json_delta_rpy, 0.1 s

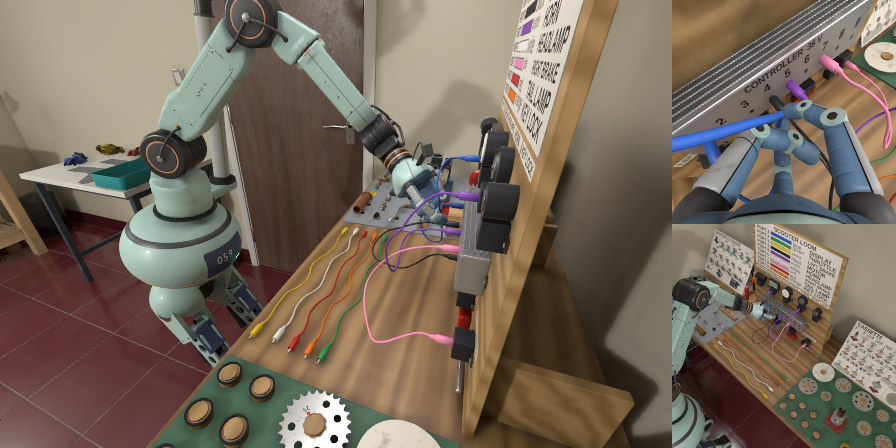R 641 32 1009, 70 -47 -53, -71 -46 -53, 14, tips 0 28 101, 8 2 142, -8 2 142. Base. Camera 658 -554 1305, -35 80 -48, 92 38 -4

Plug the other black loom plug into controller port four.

{"arm": {"position": {"x": 3.1, "y": 1.2, "z": 0.8}, "grip": 0.11}}
